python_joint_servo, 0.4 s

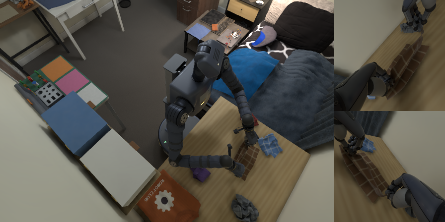R joints 20 29 -20 114 33 -81 8, 518 -183 93, 1 0 -100, 91 41 1, 0, tips 14 52 119, 21 56 125, 4 54 124, -13 51 122, -27 53 109. L joints 31 20 -50 110 16 -82 35, 500 32 64, 0 1 -100, -94 34 0, 0, tips 17 -52 120, 19 -58 126, 3 -52 124, -13 -49 121, -27 -51 109. Torso joints 720. Base. Camera 301 -566 1310, -29 33 -90, 79 62 -3
right.servo_j([0.344, 0.515, -0.356, 1.990, 0.583, -1.420, 0.132])
right.gripper.move(0.000)
right.move_thumb(0.014, 0.052, 0.119)
right.move_index(0.021, 0.056, 0.125)
right.move_middle(0.004, 0.054, 0.124)
right.move_ring(-0.013, 0.051, 0.122)
right.move_little(-0.027, 0.053, 0.109)
left.servo_j([0.539, 0.349, -0.867, 1.916, 0.287, -1.435, 0.617])
left.gripper.move(0.000)
left.move_thumb(0.017, -0.052, 0.120)
left.move_index(0.019, -0.058, 0.126)
left.move_middle(0.003, -0.052, 0.124)
left.move_ring(-0.013, -0.049, 0.121)
left.move_little(-0.027, -0.051, 0.109)
torso.move(0.720)
base.move(0.000, 0.000, 0.000)

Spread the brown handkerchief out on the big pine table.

right.servo_j([0.373, 0.472, -0.404, 1.801, 0.575, -1.301, 0.048])
right.move_thumb(0.019, 0.069, 0.110)
right.move_index(0.020, 0.039, 0.118)
right.move_middle(0.005, 0.047, 0.121)
left.servo_j([0.525, 0.340, -0.873, 1.800, 0.280, -1.329, 0.590])
left.move_thumb(0.019, -0.071, 0.109)
left.move_index(0.020, -0.036, 0.117)
left.move_middle(0.004, -0.046, 0.121)
